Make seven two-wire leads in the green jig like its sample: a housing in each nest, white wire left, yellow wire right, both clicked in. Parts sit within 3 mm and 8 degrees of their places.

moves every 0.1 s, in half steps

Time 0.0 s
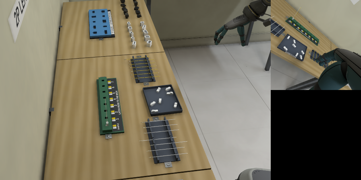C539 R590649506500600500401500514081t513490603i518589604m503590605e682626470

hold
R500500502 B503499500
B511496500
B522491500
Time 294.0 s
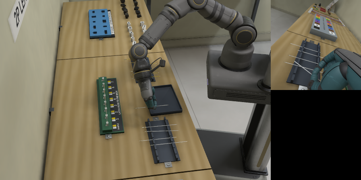C539 R518694465543590491479500402000t515534590i516542591m505537555e556622542

R432472551481562440500
R434474551475562442500
R436474551470562443500
R438474551464562447500
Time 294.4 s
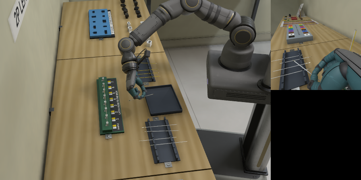C539 R509689471561571465449501414000t515534590i516542591m505537555e554628550

R440474551460562451500
R440474553453562454500
R442476552451562458500
R440476547447564464500
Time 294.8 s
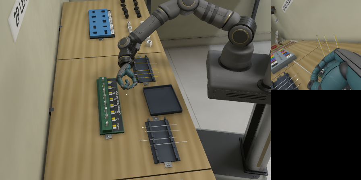C539 R497683480556535425419502441000t515534590i516542591m505537555e554634562

R437478541444562467500
R426482528444560473500
R415488513447554480500
R414496495461544487500
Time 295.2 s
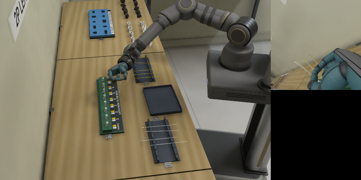C539 R484679484528499404404503472000t515534590i516542591m505537555e556646573

R421502484473530492500
R442504477486516497500
R462504479
R481502486
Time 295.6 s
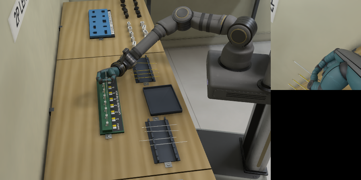C539 R473679482515487402401503484000t515534590i516542591m505537555e552655568

hold
hold
hold
hold
R498506496498500498500
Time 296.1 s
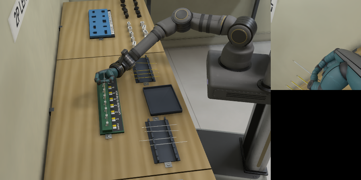C539 R471679481514487402401503485000t515534590i516542591m505537555e552656567

R495512492496500498500
R495514492
R496510496
R498508500
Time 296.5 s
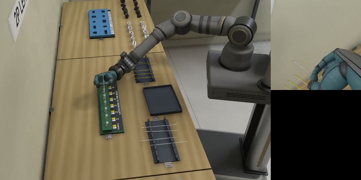C539 R470681480514485402401504485000t515534590i516542591m505537555e551658565

R500506500
R500508500
R502508500
hold
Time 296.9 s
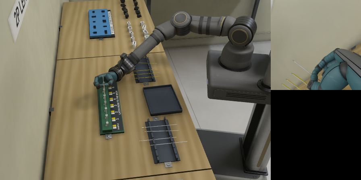C539 R470683479514485402401504485000t515534590i516542591m505537555e551659564

hold
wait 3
R500504502t501503499i501496498m500500501
R500510502m500500502
R500516500
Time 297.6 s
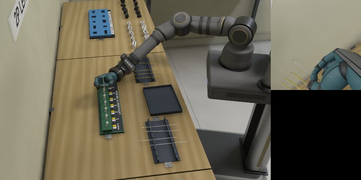C539 R470683480514485402401504485000t515533590i516542591m505537556e551659564

R500520500m500500502
R500520500
R500518502
Rt500505497i500495496
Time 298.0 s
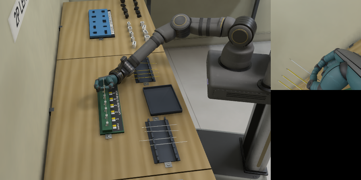C539 R470686479514485402401504485000t516533591i517542592m505537558e551661563

hold
Rt500506497i501494496m500500499
hold
hold
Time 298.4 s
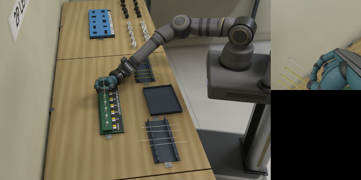C539 R470687479514485402401504485000t516533591i519542592m505537557e551662563

hold
Rt501509495i499494496
Rt501508496i498495497m500500499
Rt502509496i500494496
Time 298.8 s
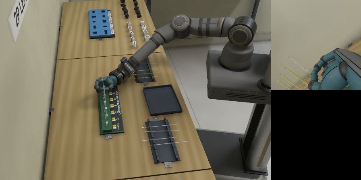C539 R470687479514485402401504485000t514534590i517541591m505537557e551662563

Rt502509495i501493495
Rt502505497i501497497m500500501
Rt502498499i500505499m500499503
Rt501493500i498510500m500500505
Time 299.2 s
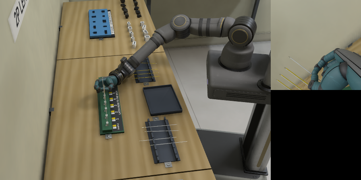C539 R470687480514485402401504485000t514534590i517543591m505537557e551662563

Rt501492501i498510501m500500505
hold
hold
Rt500499500
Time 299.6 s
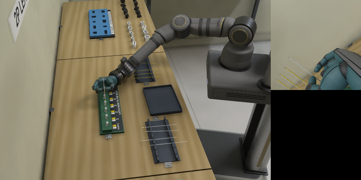C539 R470687480514485402401504485005t515527591i515552592m505537562e551662563

hold
hold
hold
hold
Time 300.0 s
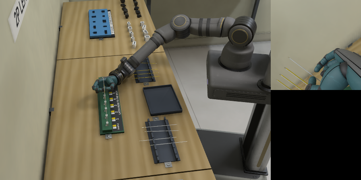C539 R470687480514485402401504485006t515526591i515553592m505537562e551662563

hold
R500492502
R500486502
R500480502502500502500
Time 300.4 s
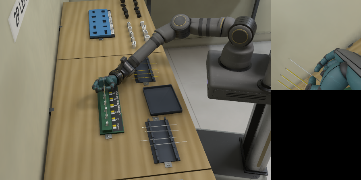C539 R470686480514485402401504485006t515526591i515553592m505537562e551661563

R502480500
R502486500
hold
hold
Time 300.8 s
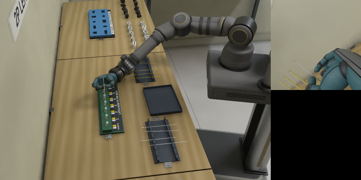C539 R470684480514486402401503485006t515526591i515553592m505537562e551659564

Rt500503500i500497500
Rt500505500i500495500
hold
Rt500503500i501495500
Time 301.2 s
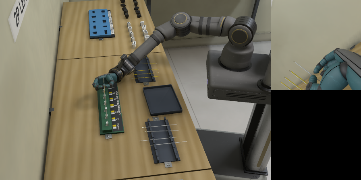C539 R470684480514486402401503485001t515529591i515550592m505537562e551659564

Rt500503500i501495500
Ri501495500
Rt500503500
Rt500504500
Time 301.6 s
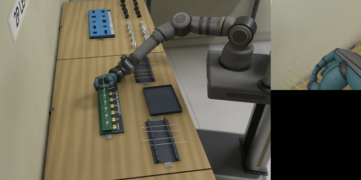C539 R470684480514486402401503485000t515533591i516544592m505537562e551659564

Rt500500499i500499499
Rt500502498i500496498m500500499
Rt501504497i501494496m500500497
Ri501495497
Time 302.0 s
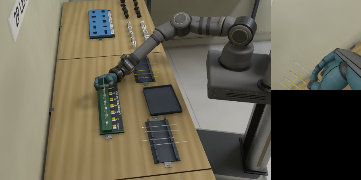C539 R470684480514486402401503485000t515533590i516543592m505537561e551659564

Rm500500497
Rm500500497
hold
Rm500500497
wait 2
R500504502t501508496i502492495m500500498
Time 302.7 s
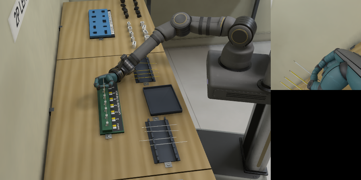C539 R470684480514486402401503485000t515533590i516542592m506537555e551659564

R500508502t502512493i503489492
R500514502t502513492i503488491m500501498
R500518500t502514492i503487491
hold
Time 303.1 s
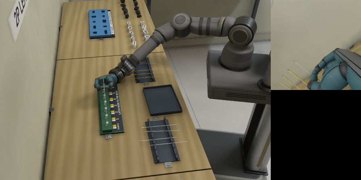C539 R470686480514486402401503485000t515534591i516542592m506538553e551660563

hold
hold
R500508502
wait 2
R500504502t501507496i502493496
R500500502t499500500i500499500
